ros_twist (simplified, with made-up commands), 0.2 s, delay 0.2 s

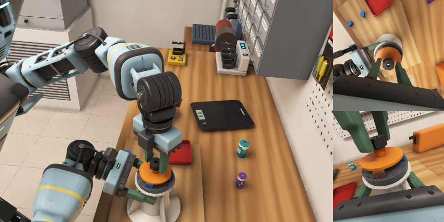R 596 75 101, 96 3 -26, 3 -100 -1, 79. L 596 75 192, 0 0 -100, 86 -50 0, 40. Base. Camera 703 -403 729, -15 78 -61, 97 23 5

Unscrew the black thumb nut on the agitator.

right_twist: {linear: {x: 0.000, y: 0.000, z: 0.000}, angular: {x: 0.00, y: 0.00, z: 0.00}}
right_gripper: {position: 0.070}
left_twist: {linear: {x: 0.000, y: 0.002, z: 0.002}, angular: {x: 0.00, y: 0.01, z: -2.08}}
left_gripper: {position: 0.040}
cmd_vel: {linear: {x: 0.000, y: 0.000}, angular: {z: 0.00}}
